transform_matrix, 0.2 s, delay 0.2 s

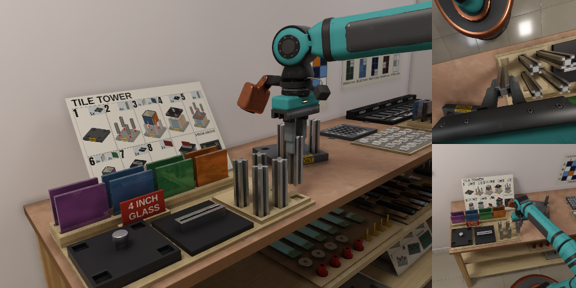R 422 207 139, 0 0 -100, -19 98 0, 24. Base. Camera -189 708 371, 87 -42 -27, -45 -89 -5
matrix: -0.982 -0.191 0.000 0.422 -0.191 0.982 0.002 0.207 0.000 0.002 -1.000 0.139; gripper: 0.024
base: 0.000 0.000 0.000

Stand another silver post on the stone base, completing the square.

matrix: -0.994 -0.107 -0.002 0.527 -0.107 0.994 -0.002 0.174 0.002 -0.002 -1.000 0.161; gripper: 0.000
